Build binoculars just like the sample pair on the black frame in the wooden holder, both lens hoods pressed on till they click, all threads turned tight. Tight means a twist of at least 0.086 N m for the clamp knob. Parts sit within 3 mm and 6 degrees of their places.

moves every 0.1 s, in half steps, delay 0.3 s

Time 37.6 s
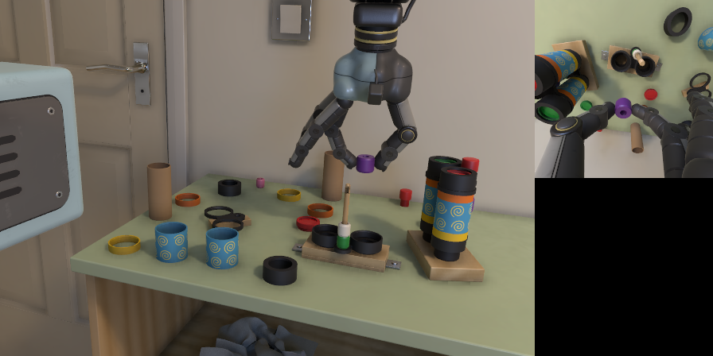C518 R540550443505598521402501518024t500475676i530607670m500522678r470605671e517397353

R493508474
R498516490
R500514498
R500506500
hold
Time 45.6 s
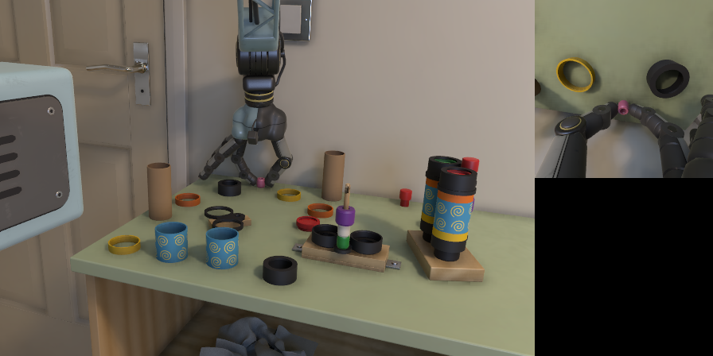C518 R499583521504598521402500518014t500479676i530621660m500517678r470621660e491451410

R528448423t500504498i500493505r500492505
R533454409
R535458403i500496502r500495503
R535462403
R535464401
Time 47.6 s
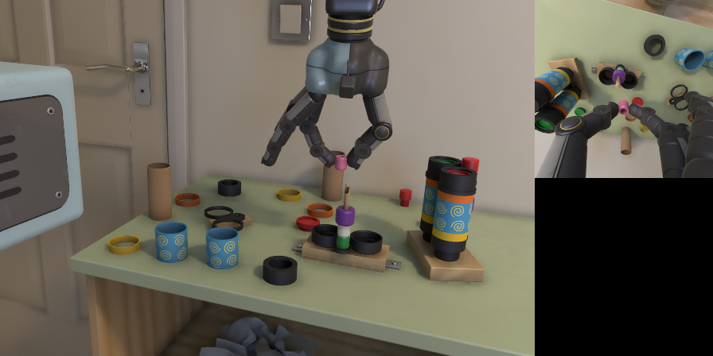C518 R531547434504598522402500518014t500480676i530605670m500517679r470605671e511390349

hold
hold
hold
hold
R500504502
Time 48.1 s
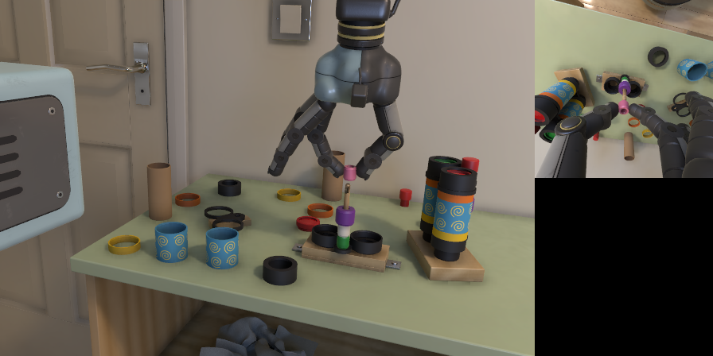C518 R533549429504598521402500518014t500480676i530605670m500517679r470605671e513390346

R498508500500500502500
R498510500
R500510500500500502500
R500510500
R500512500
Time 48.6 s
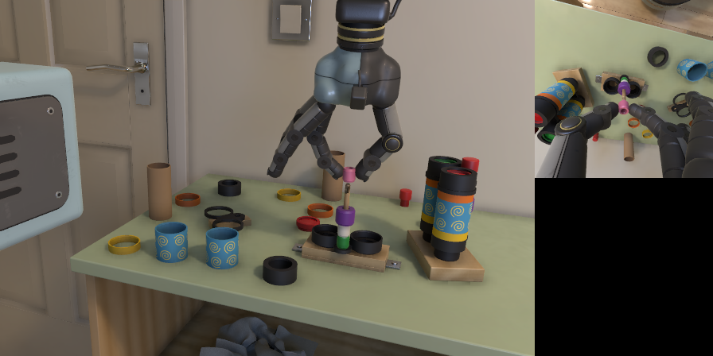C518 R533550429503598521402499518014t500480676i530605670m500517679r470605671e513390347

R500516500
R500520500
R500528500
R500532498t500502499m500494498
R500528500t500501500m500498500
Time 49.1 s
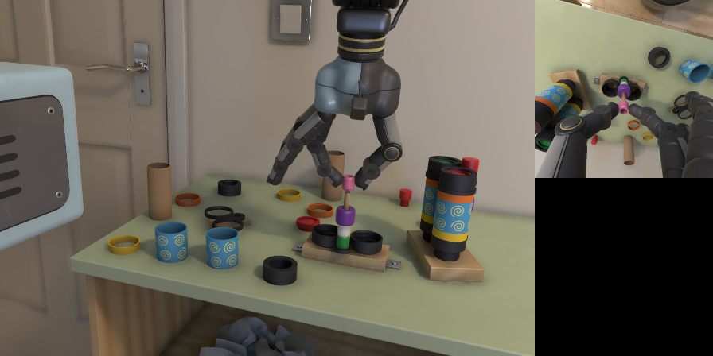C518 R533553429503598521402499518014t500480676i530605670m500517679r470605671e515393348

R498518500t500499500m500501500
R500508500
Rt500499500m500501500
R500500500t500499500m500501500
Rt500497500m500503500
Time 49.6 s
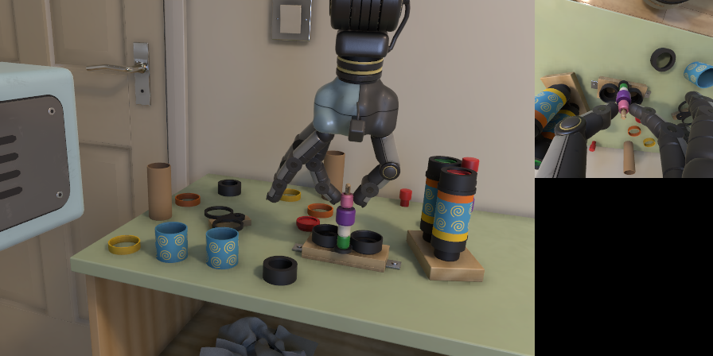C518 R533560429503598521402499518016t500479676i530605670m500518679r470605671e516396352

Rt500495500i500506496m500506500r500506496
Ri500512492m500505499r500512492
Rt500498500i500512492m500503499r500513491
R500494500t500499500i500510493r500511492
R500480500i500508494r500508494
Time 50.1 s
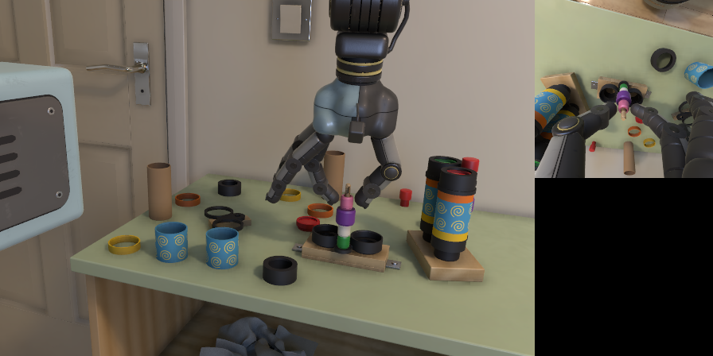C518 R533560429503598521402499518024t500475676i530608669m500523679r470608669e516396352

R500464500t500497500i500506495m500502500r500506495
R500448500t500494500m500506500
R492444504t500491500i500502498m500509500
R478450513t500489500m500511500
R457464525498500500500t500490500m500509500
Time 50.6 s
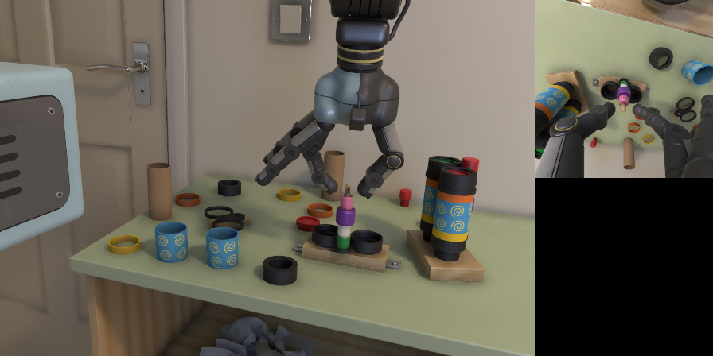C518 R533555429503598521402499518029t500473676i530623658m500525678r470623658e515394350

R433476538496500500500
R415486549494500502500
R408492553492500502500
R408496555492500500500
R406500555492498500500
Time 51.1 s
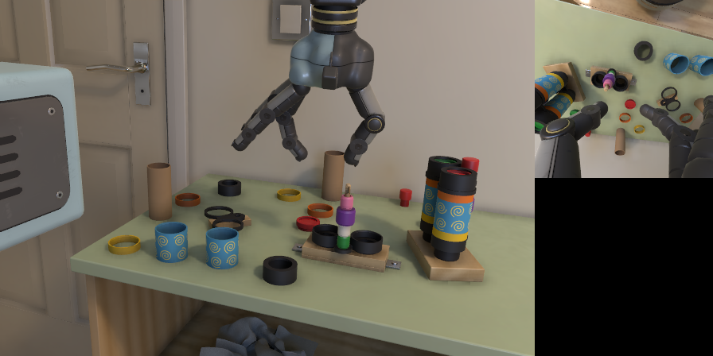C518 R522545435503598520402499518054t500460676i530624657m500538678r470624657e508387349

R404502555492498500500
R404504553492500502500
R404504553492500502500
R406506555492500500500
R406510555492500500500
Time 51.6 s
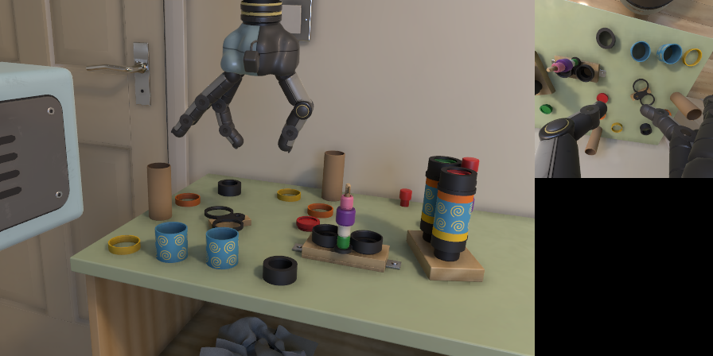C518 R497544448502599512401500517055t500459676i530624657m500538678r470624657e495388364

R406510555492500502500
R406512553492500502500
R408516551492500500500
R413524547494500500500
R431530540
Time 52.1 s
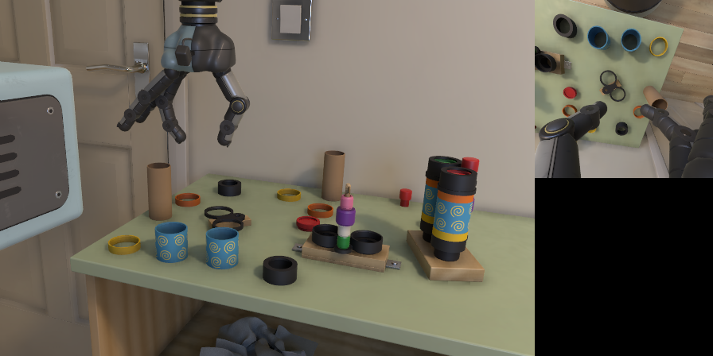C518 R471546462500600504402500517055t500459676i530624657m500538678r470624657e484393379

R455534527
R478534513500498502500
R492526504
R500514500
hold
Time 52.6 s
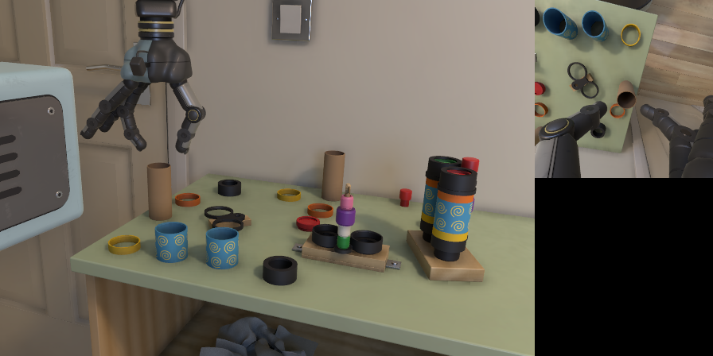C518 R453554472500600500402500517055t500459676i530624657m500538678r470624657e474402392

hold
hold
hold
hold
R502498498
hold
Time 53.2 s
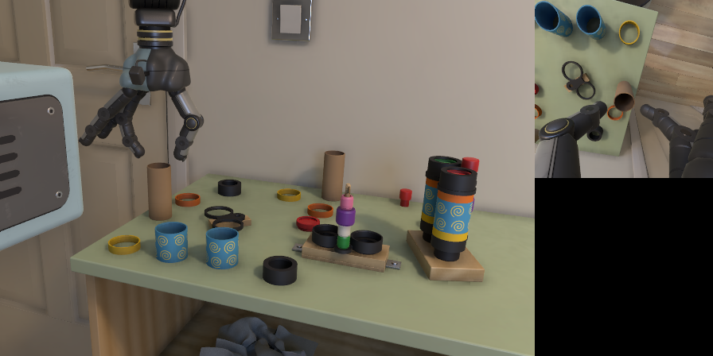C518 R453556472500600500401500517055t500459676i530624657m500538678r470624657e474405394

hold
hold
R498514500
R498528500
R500542500
R500546500
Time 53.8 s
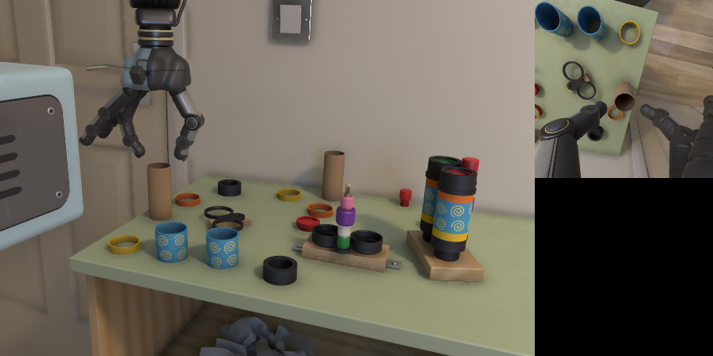C518 R453556472500600501401500517055t500459676i530624657m500538678r470624657e474405394

R500544498
R500536500t500502500m500498500
R500524500t500505500m500495500
R500514500t500505500
Rt500506500m500495500
